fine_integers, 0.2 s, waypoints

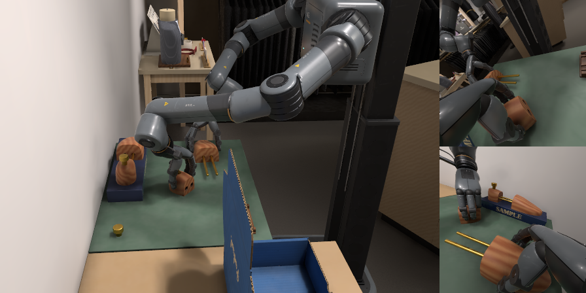R 464 43 29, -6 42 -91, 99 13 -1, 76, tips 17 1 124, 28 93 125, 6 94 125, -17 92 121. L 536 260 34, 0 0 -100, 58 81 0, 50, tips 17 -13 123, 27 -80 125, 6 -80 125, -13 -40 65. Base. Camera 475 1337 703, -4 -89 -46, -100 4 2
46405,4268,2889,-18317,-20925,-3989,7641,1684,73,12394,2782,9333,12483,560,9395,12472,-1666,9237,12115,53628,26012,3442,9577,29860,-24,5012,1658,-1335,12347,2655,-7990,12476,560,-8004,12451,-1314,-4028,6536,0,0,0

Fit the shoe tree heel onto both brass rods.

46409,4249,2845,-18299,-20952,-3999,6144,1719,3574,12097,2782,7433,12483,560,8329,12358,-1765,8724,12106,53633,25979,3437,9582,29863,-30,3415,1948,-4339,11662,2554,-6582,12295,560,-6595,12072,-1313,-4026,6257,-1,1,3
